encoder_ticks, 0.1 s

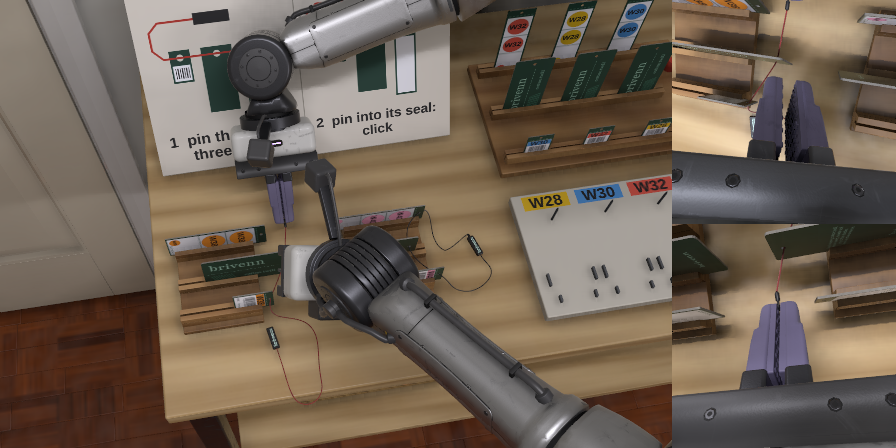R joints -6 -1 -5 78 45 -74 81, 331 -79 49, 0 70 -71, 100 0 0, 1. L joints 7 23 -61 94 21 -43 140, 318 15 81, 26 -49 -83, -95 2 -31, 7. Torso joints 668. Base. Camera 360 378 884, -9 -45 -89, -98 17 2
1980,2041,1994,2940,2564,1207,2966,1,2130,2314,1356,3114,2293,1554,3641,7,668,0,0,2048

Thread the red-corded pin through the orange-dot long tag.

1969,2048,1995,2972,2560,1190,2983,0,2102,2249,1376,3132,2130,1441,3697,9,668,0,0,2048
